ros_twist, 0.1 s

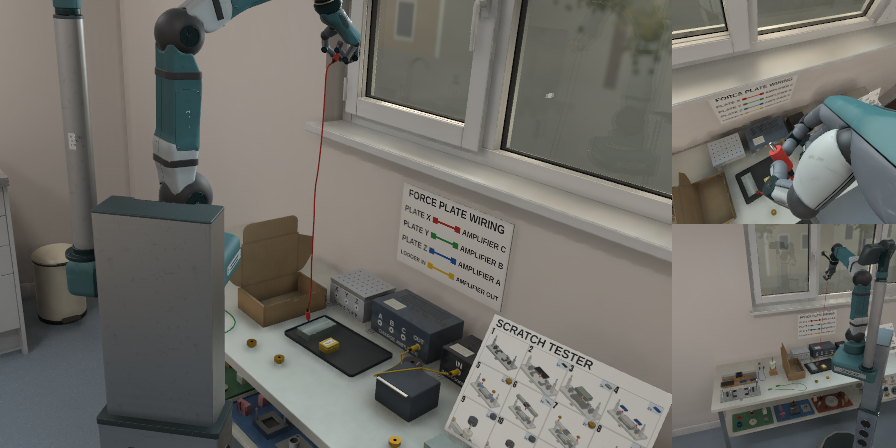R 379 -273 804, 42 32 -85, -6 -92 -38, 3, tips 19 34 106, 19 58 107, 7 45 63. Base. Camera -1268 -473 1012, 93 10 -36, 13 -99 6

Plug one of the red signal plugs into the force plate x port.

twist: {linear: {x: -0.055, y: -0.017, z: 0.006}, angular: {x: 0.01, y: 0.00, z: -0.12}}
gripper: {position: 0.000}
thumb: {thumb_x: 0.000, thumb_y: 0.000, thumb_z: 0.000}
index: {index_x: 0.000, index_y: 0.000, index_z: 0.000}
middle: {middle_x: 0.000, middle_y: 0.000, middle_z: 0.000}
cmd_vel: {linear: {x: 0.000, y: 0.000}, angular: {z: 0.00}}
